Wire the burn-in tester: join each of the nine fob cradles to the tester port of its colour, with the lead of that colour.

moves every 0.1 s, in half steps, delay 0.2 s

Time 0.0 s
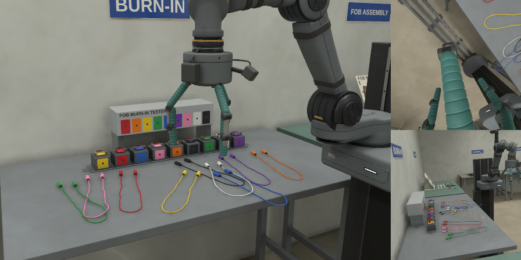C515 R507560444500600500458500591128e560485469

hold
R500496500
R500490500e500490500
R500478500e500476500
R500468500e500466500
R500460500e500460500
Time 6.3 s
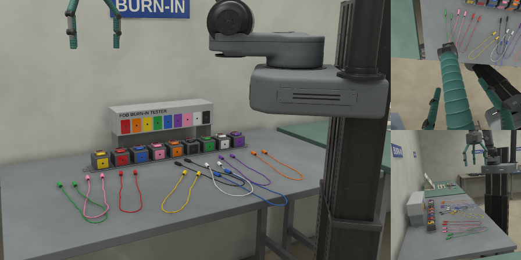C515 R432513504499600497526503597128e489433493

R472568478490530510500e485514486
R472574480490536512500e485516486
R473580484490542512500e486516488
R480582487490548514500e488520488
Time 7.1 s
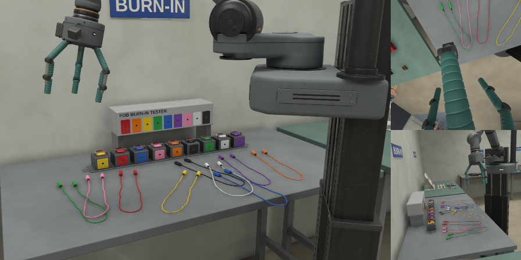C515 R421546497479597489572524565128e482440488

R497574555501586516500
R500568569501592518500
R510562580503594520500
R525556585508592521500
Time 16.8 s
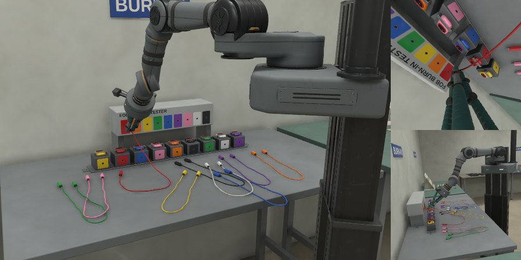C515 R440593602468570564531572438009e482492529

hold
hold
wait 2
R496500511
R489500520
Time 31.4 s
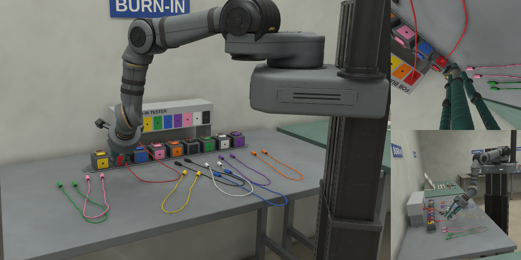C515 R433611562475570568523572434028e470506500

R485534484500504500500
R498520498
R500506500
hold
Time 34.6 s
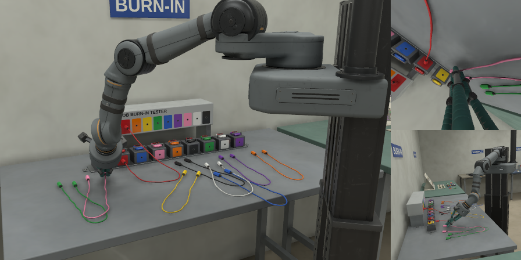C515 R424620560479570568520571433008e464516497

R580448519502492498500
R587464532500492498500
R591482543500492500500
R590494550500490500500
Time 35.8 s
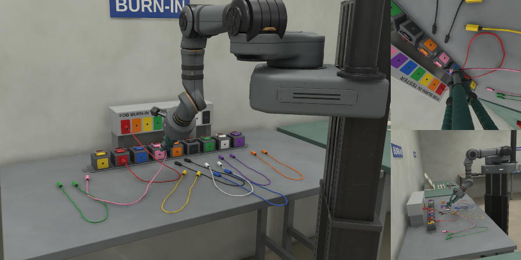C515 R476606581466569563532572439008e504497525

R481552544500498500500
R485534529
R490516514
hold
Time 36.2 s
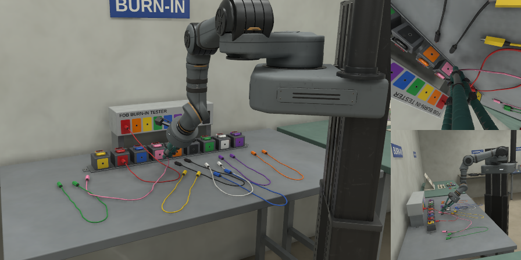C515 R476617594464570562534572439008e506509533

hold
hold
R500500500
hold
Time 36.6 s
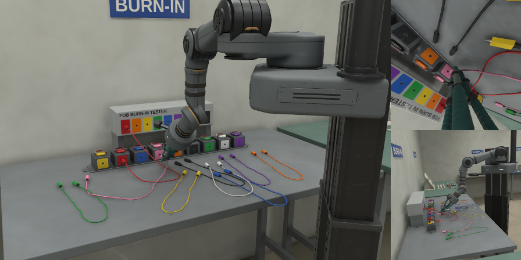C515 R474619595464570562534572440008e505511534

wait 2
R497500505
R494498511500498498500
R492498514
R493500515498500500500
R493500515
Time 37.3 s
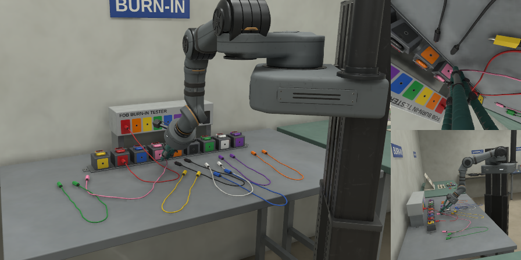C515 R474619597464570562535572440008e505511535

R494498515502500502500
R493496515
R491496520
R490494524504500501500
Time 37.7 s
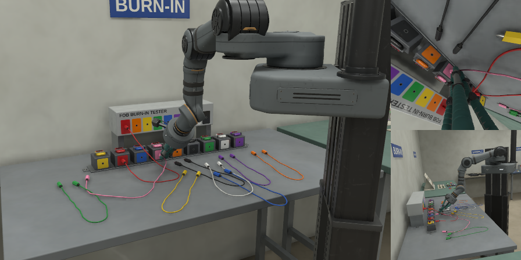C515 R473619599464570562535571439008e504512536

R487492529
R490492526
R490492524
R494496513
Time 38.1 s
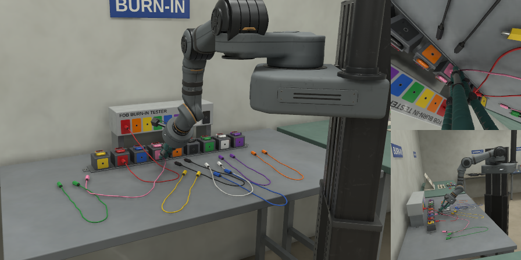C515 R472619600464571561535571439008e504512537

R498500502502500502500
R500502500
hold
hold
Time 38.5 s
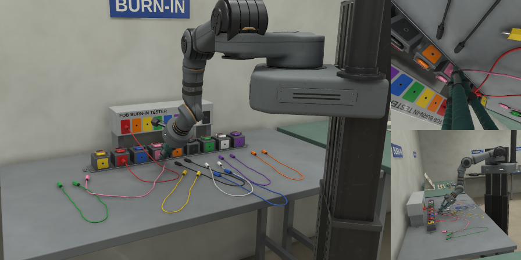C515 R472619600464570561535571439008e504512537

R500500500
hold
hold
hold
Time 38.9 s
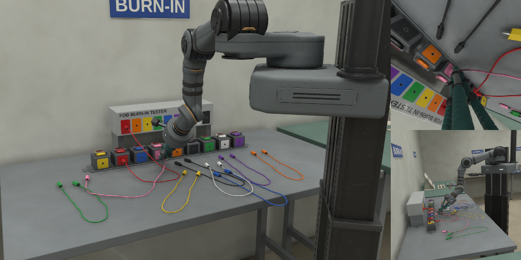C515 R472619600464570562535571439008e504512537

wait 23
R500500498500500500520
hold
R502498498
R503494495
R509484484
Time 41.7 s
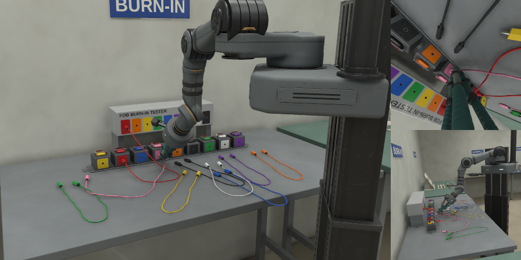C515 R472619600464570562535571439014e504512537

R517472469500502500500
R529464446500514500500
R540464426500532500500
R546476411502548498500
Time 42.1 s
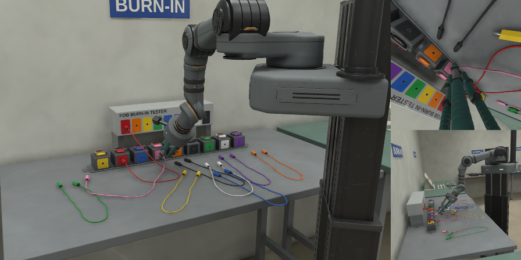C515 R473617598464570562535571439028e505508535

R549488404502558498500
R550498402502562498500
R551504404502562498500
R546518415501554496500
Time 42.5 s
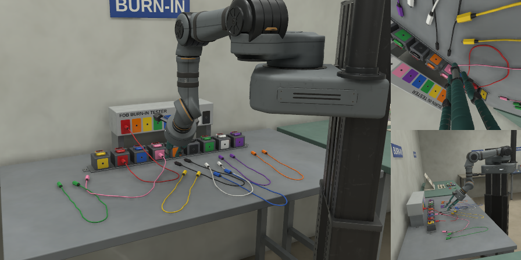C515 R483610579484570570514572432028e498501519

R539534432501540496500
R524542463502524498500
R512540488
R506526499500504500500
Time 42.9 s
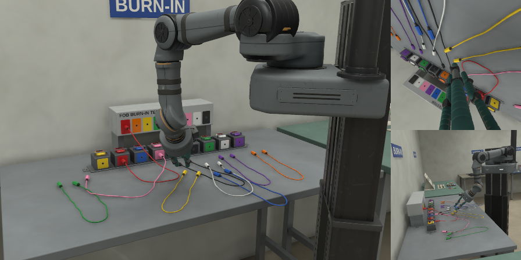C515 R492614561511569571489572431028e487504504

hold
hold
hold
R497502519498500500496
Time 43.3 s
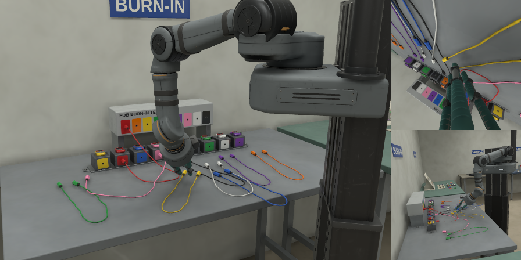C515 R493619560515569571486572433028e486510503

R495504539
R493506554
R493510556500502500500
R497514551
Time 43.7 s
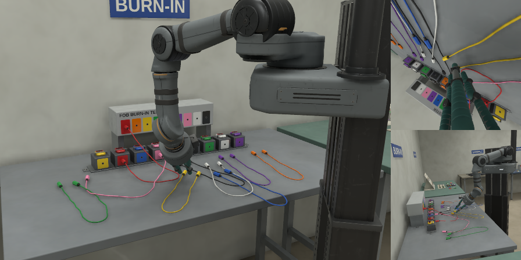C515 R493619562515569571486572432026e486510506

R501520542
R504520526498500502500
R502514510
R500510500
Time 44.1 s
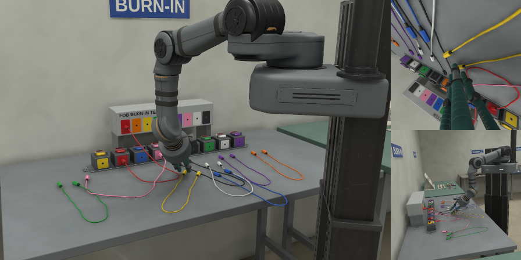C515 R492623574516569570485572432024e487514514

R499510496
R497508484500500500500
R493508471
R491508459
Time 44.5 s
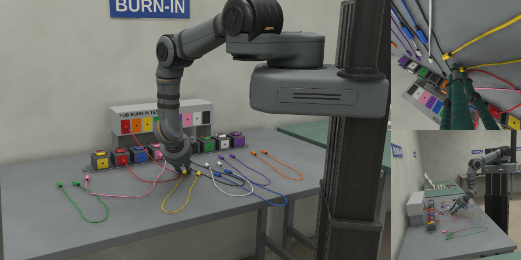C515 R493625576515569570485572432024e488516515

R490508455
R494508466
hold
hold
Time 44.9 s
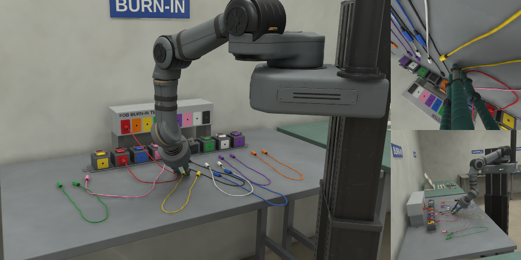C515 R491625570515569571485573433024e486516510

hold
R501510492496496501495
R500512490498494498476
R500514490
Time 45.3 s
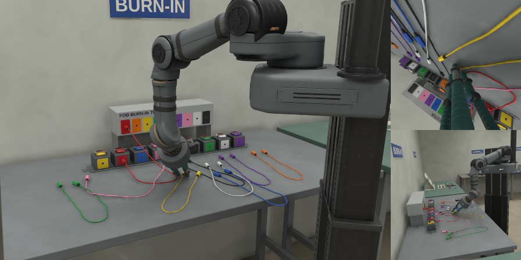C515 R491625569515569571485573433024e485516509

R499514492
R503510495
hold
hold
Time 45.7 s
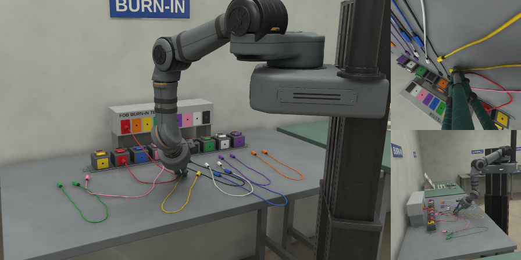C515 R491626569514568572487573433009e486517509

hold
hold
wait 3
R503498495
R505488495
